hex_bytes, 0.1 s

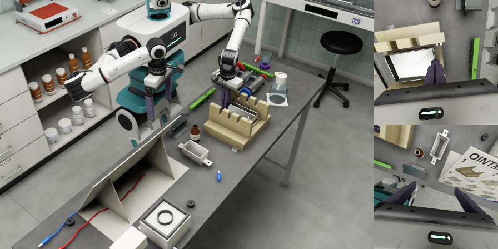R -103 897 1110, 0 100 0, -42 0 -91, 128. L 173 1040 1292, 0 100 1, -79 -1 61, 2. Base. Camera 1122, 0 66 75, 100 0 0

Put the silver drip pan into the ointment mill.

8008008008008008000007FC80881F81B804801FFF800800800
